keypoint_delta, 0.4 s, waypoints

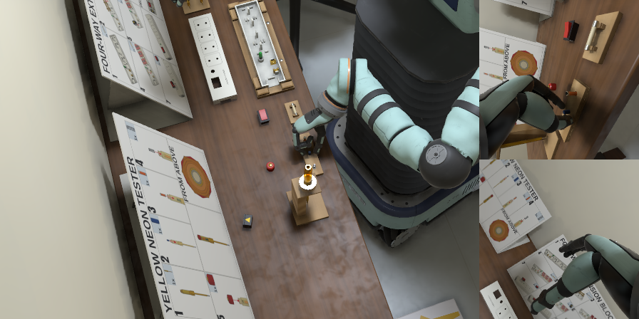R -157 1213 947, 0 100 0, -83 0 -56, 81, tips 13 -10 103, 18 89 104, 3 90 105. L 47 1558 767, 6 89 -45, 99 0 14, 6, tips 13 -26 105, 13 -53 105, 5 -37 62. Base. Camera 2380, -6 90 43, 100 7 0

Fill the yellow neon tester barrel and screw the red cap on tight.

R500500500 L500500500494500499506500501t500494500i500504500m500500500 B500500500
